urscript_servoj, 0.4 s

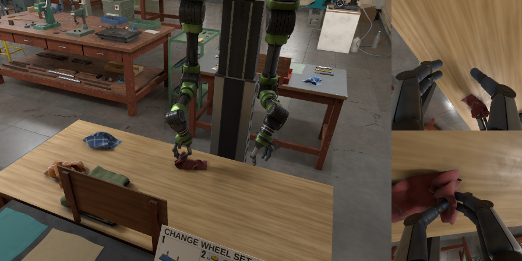R joints -9 -9 93 28 -86 85, 391 -151 849, 5 -21 -98, 20 -96 21, 5, tips 0 -21 143, 12 2 146, -12 2 146. L joints 18 -14 117 29 -76 132, 416 275 973, 0 0 -100, 87 -50 0, 52, tips 0 35 145, 12 -34 146, -12 -35 146. Torso joints 788. Base. Camera 1589 392 1832, -79 -30 -53, -37 93 3
servoj([-0.1548, -0.1547, 1.6268, 0.4825, -1.5002, 1.4793]) # right
rq_move(245) # right
set_thumb([0.000, -0.021, 0.143]) # right
set_index([0.012, 0.002, 0.146]) # right
set_middle([-0.012, 0.002, 0.146]) # right
servoj([0.3138, -0.2440, 2.0414, 0.5141, -1.3199, 2.3032]) # left
rq_move(149) # left
set_thumb([0.000, 0.035, 0.145]) # left
set_index([0.012, -0.034, 0.146]) # left
set_middle([-0.012, -0.035, 0.146]) # left
set_torso([0.788])
set_base([0.000, 0.000, 0.0000])

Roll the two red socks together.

servoj([-0.3735, -0.1486, 1.6243, 0.2304, -1.4473, 1.6706]) # right
rq_move(255) # right
set_thumb([0.000, 0.004, 0.132]) # right
set_index([0.012, -0.019, 0.134]) # right
set_middle([-0.012, -0.018, 0.134]) # right
servoj([0.3139, -0.2435, 2.0405, 0.5144, -1.3196, 2.3030]) # left
rq_move(150) # left
set_thumb([0.000, 0.035, 0.146]) # left
set_base([0.000, 0.000, -0.0001])
